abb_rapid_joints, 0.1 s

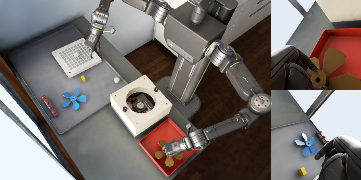R joints 117 74 -106 116 83 -63 30, 502 -289 207, 0 0 -100, 97 26 0, 32, tips 13 9 104, 12 69 105, 6 37 62, -8 34 55, -17 33 50. L joints 105 69 -121 96 103 -35 -14, 543 332 58, 0 0 -100, -83 55 0, 17, tips 13 -19 104, 13 -59 105, 5 -37 53, -8 -35 47, -18 -35 43. Torso joints 625. Base. Camera 920 417 1138, -39 -36 -85, -73 68 5
T_ROB_R: MoveAbsJ [117.3,73.7,-106.3,115.9,83.2,-63.0,30.3], vmax, fine, tool0;
T_ROB_R: g_MoveTo 31.7;
T_ROB_R: Set_thumb [12.6,8.8,104.3];
T_ROB_R: Set_index [12.2,69.2,105.2];
T_ROB_R: Set_middle [5.5,37.0,61.9];
T_ROB_R: Set_ring [-8.0,33.6,55.4];
T_ROB_R: Set_little [-17.5,33.0,50.3];
T_ROB_L: MoveAbsJ [104.7,69.0,-121.5,96.0,102.5,-35.3,-14.0], vmax, fine, tool0;
T_ROB_L: g_MoveTo 17.0;
T_ROB_L: Set_thumb [12.7,-18.7,104.2];
T_ROB_L: Set_index [12.7,-59.3,105.1];
T_ROB_L: Set_middle [5.3,-37.4,52.7];
T_ROB_L: Set_ring [-8.1,-35.3,47.1];
T_ROB_L: Set_little [-18.3,-35.0,42.9];
Set_torso [624.9];
Set_base [0.0,0.0,0.0];

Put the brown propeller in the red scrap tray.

T_ROB_R: Set_thumb [12.5,8.8,104.3];
T_ROB_R: Set_index [12.2,69.4,105.2];
T_ROB_R: Set_middle [5.5,37.0,61.7];
T_ROB_R: Set_ring [-8.0,33.6,55.5];
T_ROB_R: Set_little [-17.3,33.0,50.4];
T_ROB_L: MoveAbsJ [102.0,68.5,-122.1,96.0,101.2,-32.2,-13.6], vmax, fine, tool0;
T_ROB_L: g_MoveTo 1.9;
T_ROB_L: Set_thumb [13.9,-32.6,101.0];
T_ROB_L: Set_index [14.2,-44.9,102.1];
T_ROB_L: Set_middle [5.3,-37.4,52.6];
T_ROB_L: Set_ring [-8.2,-35.4,46.9];
T_ROB_L: Set_little [-18.0,-35.0,42.9];
Set_base [-0.1,0.1,0.0];
